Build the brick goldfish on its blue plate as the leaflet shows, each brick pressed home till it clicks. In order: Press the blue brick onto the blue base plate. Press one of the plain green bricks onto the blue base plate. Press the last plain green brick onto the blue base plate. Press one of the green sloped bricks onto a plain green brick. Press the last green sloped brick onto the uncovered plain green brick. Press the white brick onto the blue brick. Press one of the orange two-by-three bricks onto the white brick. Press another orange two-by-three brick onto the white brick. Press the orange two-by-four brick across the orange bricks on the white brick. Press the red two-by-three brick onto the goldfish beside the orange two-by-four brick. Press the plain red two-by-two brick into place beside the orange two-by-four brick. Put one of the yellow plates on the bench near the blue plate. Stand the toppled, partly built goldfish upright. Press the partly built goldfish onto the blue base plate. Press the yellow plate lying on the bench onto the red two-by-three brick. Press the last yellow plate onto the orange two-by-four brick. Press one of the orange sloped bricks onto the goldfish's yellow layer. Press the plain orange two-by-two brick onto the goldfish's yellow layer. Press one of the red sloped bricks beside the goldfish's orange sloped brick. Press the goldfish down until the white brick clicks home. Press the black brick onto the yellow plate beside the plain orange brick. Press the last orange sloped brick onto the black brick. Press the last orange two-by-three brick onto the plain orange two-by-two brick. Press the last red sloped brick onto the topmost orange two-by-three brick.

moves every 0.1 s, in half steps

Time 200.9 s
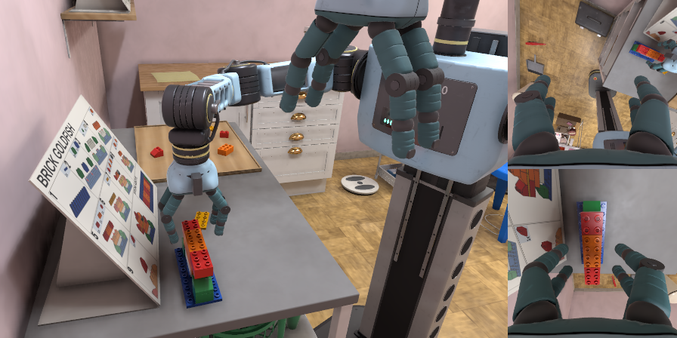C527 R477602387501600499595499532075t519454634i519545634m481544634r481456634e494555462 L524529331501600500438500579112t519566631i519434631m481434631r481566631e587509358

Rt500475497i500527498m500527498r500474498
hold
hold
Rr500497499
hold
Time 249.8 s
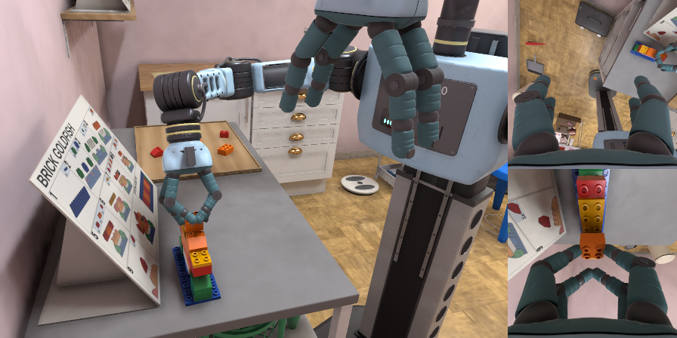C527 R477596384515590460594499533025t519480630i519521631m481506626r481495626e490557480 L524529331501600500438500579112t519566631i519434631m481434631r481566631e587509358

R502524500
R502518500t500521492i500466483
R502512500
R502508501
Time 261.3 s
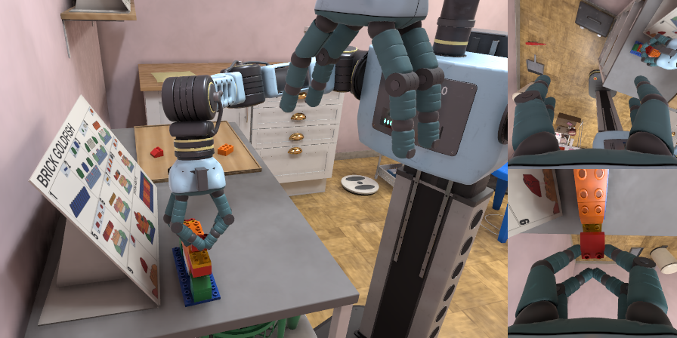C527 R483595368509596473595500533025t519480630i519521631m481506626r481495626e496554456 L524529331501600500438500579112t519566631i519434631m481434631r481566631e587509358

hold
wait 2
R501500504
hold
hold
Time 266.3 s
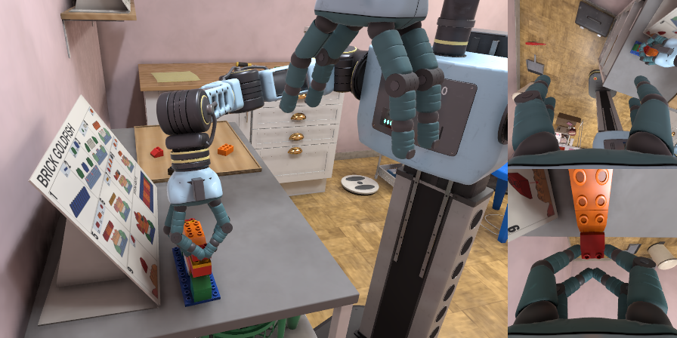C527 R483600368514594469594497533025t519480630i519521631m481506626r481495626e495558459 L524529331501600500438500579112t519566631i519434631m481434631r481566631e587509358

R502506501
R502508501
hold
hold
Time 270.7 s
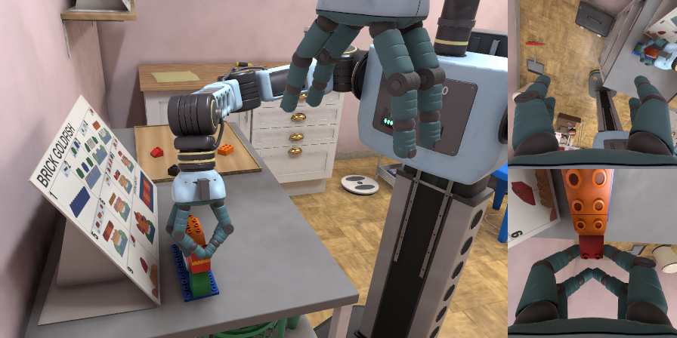C527 R483602371510593466594502534025t518479631i519520630m481506626r481495626e494560465 L524529331500600500438500579112t519566631i519434631m481434631r481566631e587509358

R496504501
R500504502500500500500
R505502505495500514500
R505502505495500512500
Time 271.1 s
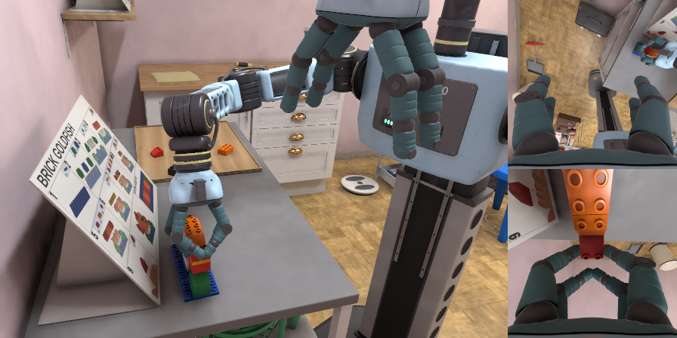C527 R483602371511593466594502534025t518479631i519520630m481506626r481495626e494560463 L524529331500600500438500579112t519566631i519434631m481434631r481566631e587509358

R503500503497500503500
hold
R500500502501500496500
hold
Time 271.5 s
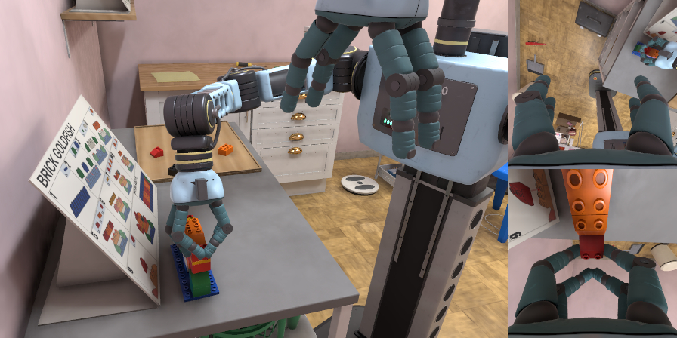C527 R483602371511593465594501534025t518479631i519520630m481506626r481495626e494560464 L524529331501600500438500579112t519566631i519434631m481434631r481566631e587509358

hold
R502500501
hold
Rt500517494i499474489m500489494r500511494
R502498501t500506498i500491497m500496498r500504498
Rt500499500i500501500m500501500r500499500
Rt500497500i500503500m500503500r500497500
R500496502t500495500i500505500m500505500r500495500
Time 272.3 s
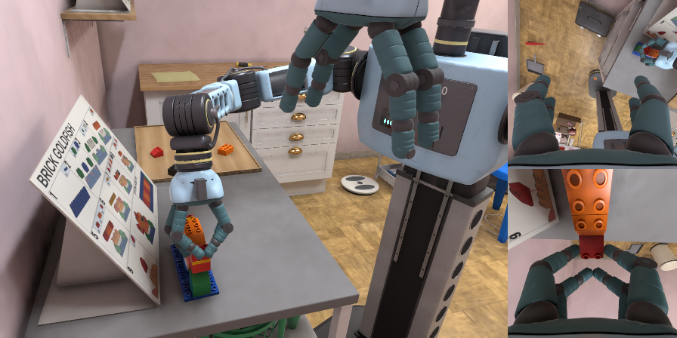C527 R483602371512593466594501534031t518476631i519523631m481508626r481492626e494560464 L524529331501600500438500579112t519566631i519434631m481434631r481566631e587509358

R502488501t500490500i500511500m500516503r500483503
R500478502t500493500i500509500m500518504r500481504
R501462504t500497500i500504501m500516504r500484504
R499448513m500510502r500490502
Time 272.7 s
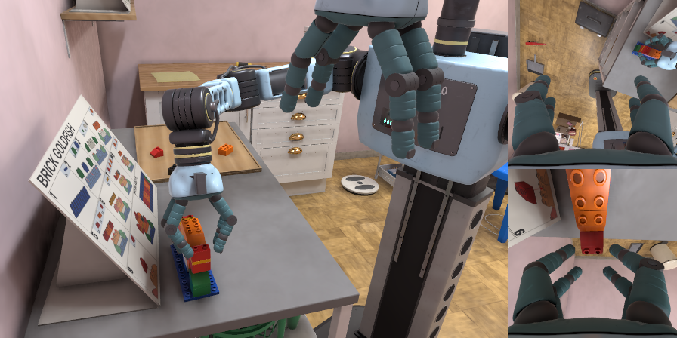C527 R482598371512593465594501534046t518469631i519531631m481525630r481475630e493559464 L524529331501600500438500579112t519566631i519434631m481434631r481566631e587509358

R489436540496500499500t500501500i500499500
R477434569493498496500m500503501r500497501
R469454587490498494500
R468482590490496494500
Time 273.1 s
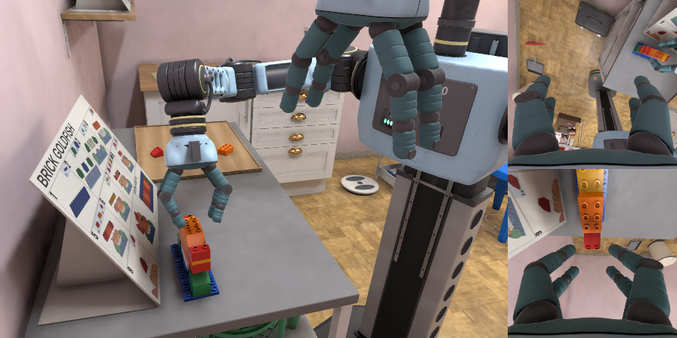C527 R479590380513592462594501534044t518469631i519530631m481529631r481471631e491556472 L524529331500600500438500579112t519566631i519434631m481434631r481566631e587509358

R477510569r500499500
R486526544
R495524522
hold
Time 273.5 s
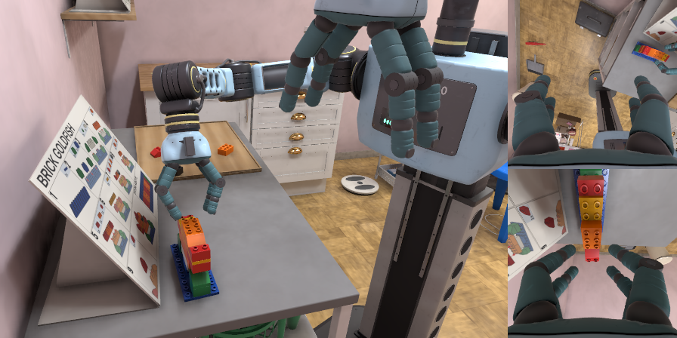C527 R476593387515590460594500535044t518469631i519530631m481530631r481470631e490558481 L524529332501600500438500579112t519566631i519434631m481434631r481566631e587509358

hold
hold
hold
R502514500t500501500i500499500m500498500r500501500
R502528500502500501500t500505499i500493499m500493499r500507499
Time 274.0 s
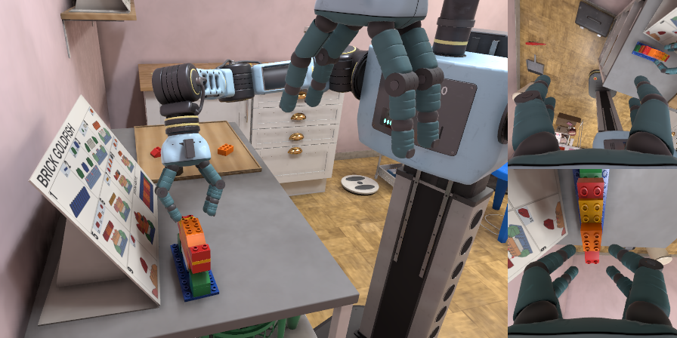C527 R476594387515591460594500535043t518470631i519530631m481529631r481470631e490559481 L524529332501600500438500579112t519566631i519434631m481434631r481566631e587509358

R502538500t500501500i500499500m500499500r500501500
R502538501t500505499i500493499m500493499r500508499
R502530501t500499500i500501500m500502500r500499500
R502520501
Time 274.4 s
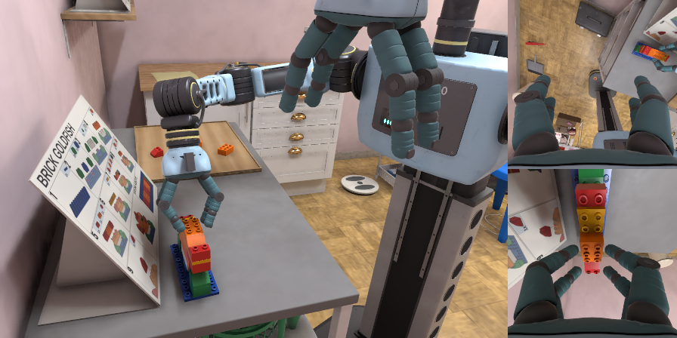C527 R476600387515591461594500535036t518473631i519525630m481525631r481475631e490561481 L524529331501600500438500579112t519566631i519434631m481434631r481566631e587509358

Rt500498500
hold
hold
hold
Rt500505500i500495500m500494500r500505500
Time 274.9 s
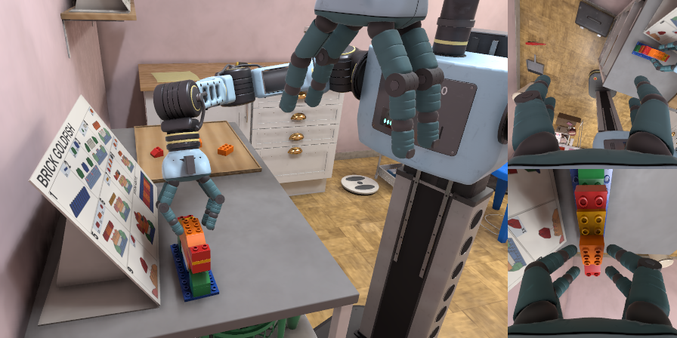C527 R476601387515591461594500535039t518472631i519527630m481528631r481473631e491561481 L524529331501600500438500579112t519566631i519434631m481434631r481566631e587509358

Rt500511500i500489500m500488500r500511500
Rt500511500r500511500
Rt500502499i500497499m500496499r500504499
Rt500508497i500486495m500488495r500512495
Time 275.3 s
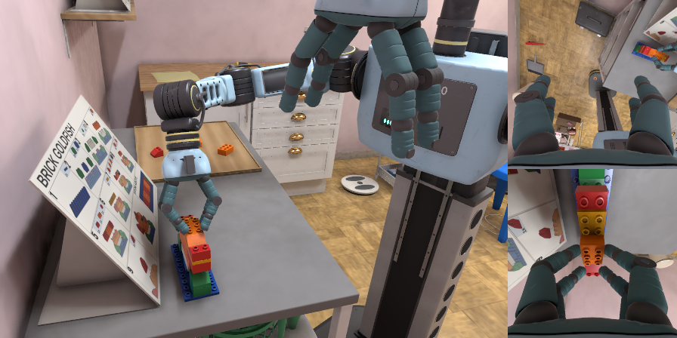C527 R476601387515591461594500535028t518478631i519522631m481517630r481482630e491561481 L524529331501600500438500579112t519566631i519434631m481434631r481566631e587509358

Rt500516493i500474488m500479489r500521489
Rt500519492i500470486m500476487r500525487
Rt500521492i500468485m500481490r500519490
Rt500521492m500485493r500515493
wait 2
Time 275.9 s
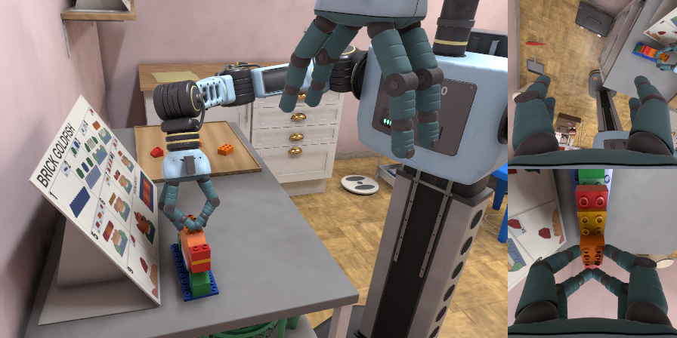C527 R476601387515591461594500535025t518480630i519521630m481505626r481495626e491562481 L524529331501600500438500579112t519566631i519434631m481434631r481566631e587509358

R502498501
R501500504498500500500
R501506504498500499500
R500512502496500499500
R502516500
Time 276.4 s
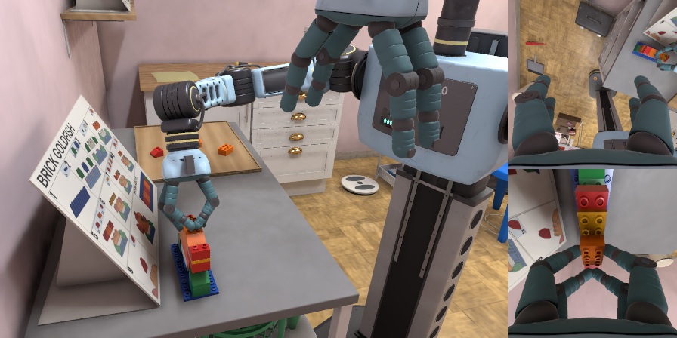C527 R476601388515590460594500535025t518480630i519521630m481505626r481495626e491562482 L524529332500600500438500579112t519566631i519434631m481434631r481566631e587509358

R502520500
hold
hold
R502512500
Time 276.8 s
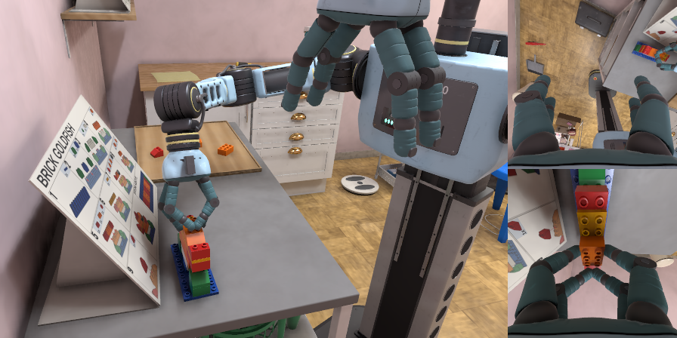C527 R476601388515590459594501535025t518479630i519521630m481505626r481495626e491562482 L524529332500600500438500579112t519566631i519434631m481434631r481566631e587509358

R502504500
R502500500
R502496501
hold
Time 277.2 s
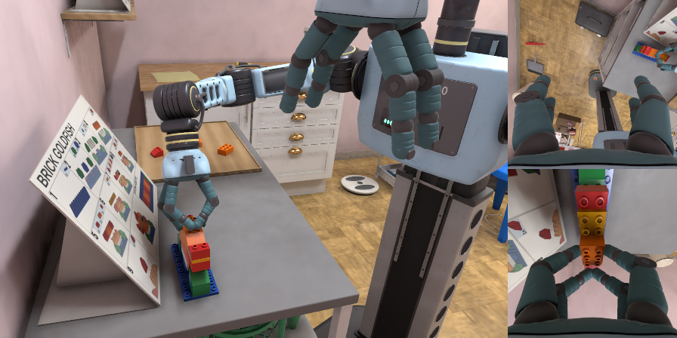C527 R476601388515590460594500535025t518480630i519521630m481505626r481495626e491562482 L524529331501600500438500579112t519566631i519434631m481434631r481566631e587509358

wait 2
Rt500516495i500475490m500489494r500511494
R502496501t500505499i500491498m500496498r500504498
R502496500t500499500i500501500m500501500r500499500
R502494500t500497500i500503500m500503500r500497500
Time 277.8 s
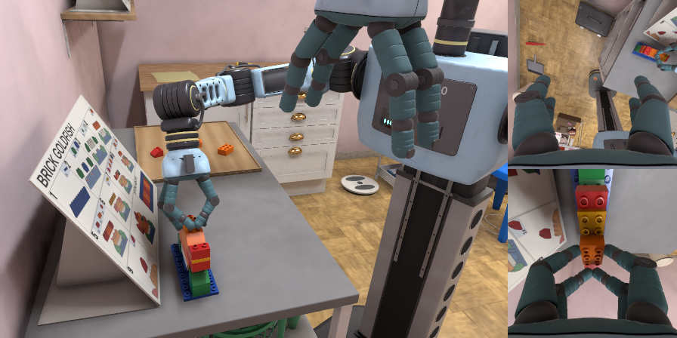C527 R476601388515590459594500535029t518478631i519523631m481507627r481493627e491562483 L524529332501600500438500579112t519566631i519434631m481434631r481566631e587509358

R502488500t500495499i500505499m500505500r500495500
R503476503t500490500i500510500m500517503r500483503
R500456516500504500500t500493501i500508501m500518504r500482504
R492440537500508500500t500497501i500503501m500516504r500484504
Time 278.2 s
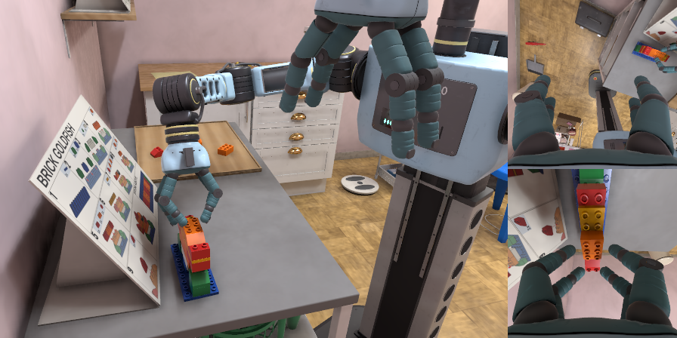C527 R476597389515590459594500534046t518469631i519531631m481522630r481478630e490561483 L524529331501600500438500579112t519566631i519434631m481434631r481566631e587509358

R480444579500518500500m500510502r500490502
R465460621500526500500i500499500
R456486654500534500500m500503500r500497500
R452504672500536500500m500502500
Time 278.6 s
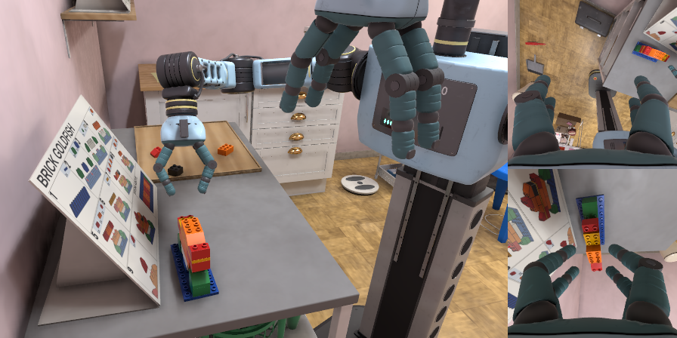C527 R470591406509590457598501521044t518470631i519530631m481529631r481471631e491558497 L524529331501600500438500579112t519566631i519434631m481434631r481566631e587509358

R451518676501538498500
R452524678501538498500r500499500
R451530676501538498500
R451534676502538500500
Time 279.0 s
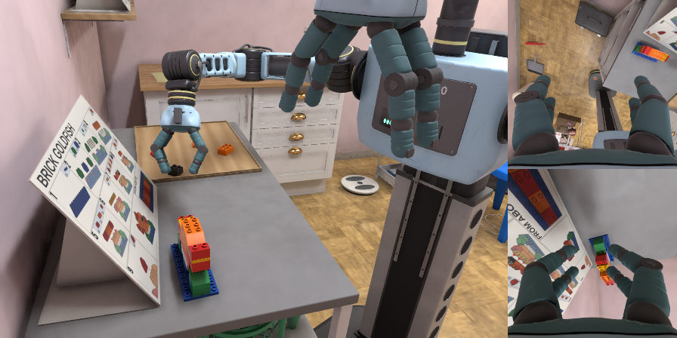C527 R462595433500590456600500501044t518470631i519530631m481530631r481470631e499555521 L524529332501600500438500579112t519566631i519434631m481434631r481566631e587509358

R451538676502538500500
R451542676502538500500
R451546674502538500500
R452548670502538501500
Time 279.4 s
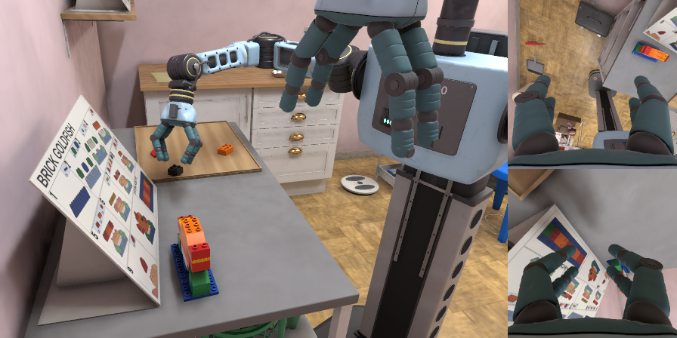C527 R454602460492590457598499481044t518470631i519530631m481530631r481470631e511548536 L524529332501600500438500579112t519566631i519434631m481434631r481566631e587509358

R457550656502534501500e553468543
R463550638502530501500e542480531
R471546605502524501500
R483540574502518500500
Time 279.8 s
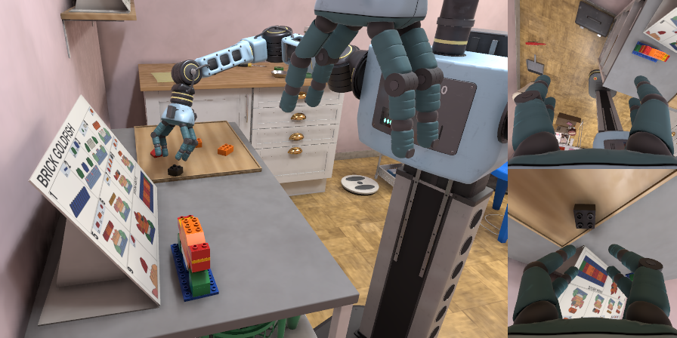C527 R447610480485590459594500466044t518470631i519530631m481530631r481470631e519543542 L524529332501600500438501579112t519566631i519434631m481434631r481566631e587509358

R491526541
hold
R500504508
hold
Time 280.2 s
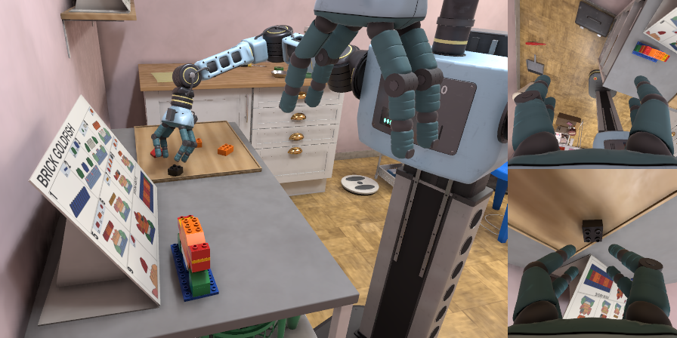C527 R446612484484590460593500463044t518470631i519530631m481530631r481470631e520543543 L524529332501600500438500579112t519566631i519434631m481434631r481566631e587509358

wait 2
R504498499
hold
R504508499t500502500i500496500m500496500r500503500
R506524499500498502500t500507499i500489498m500489498r500511498
R506538499t500503499i500495499m500495499r500505499
